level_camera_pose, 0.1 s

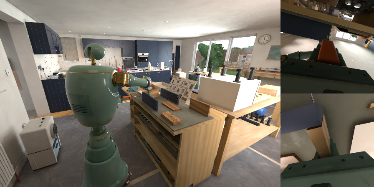R 109 508 1424, 15 99 7, -42 0 91, 18. L -158 500 1301, 91 0 42, -42 1 91, 42. Base. Camera 1431, 0 32 95, 100 1 0
R527627606515599507458500591018 L460625575591500542458501591042 B500500500

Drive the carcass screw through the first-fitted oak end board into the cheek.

R527627606515599507458500591000 L460625575591500542458501591032
